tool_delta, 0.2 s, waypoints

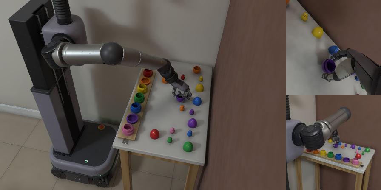R 189 943 959, 0 100 0, 95 0 -31, 49, tips 12 8 105, 20 70 105, 5 70 105, -9 33 55. Base. Camera 1796, 0 70 72, 100 0 0

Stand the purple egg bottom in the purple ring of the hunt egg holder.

R500500505500500500479t500511500i500489500m500488500r500500500 B500500500
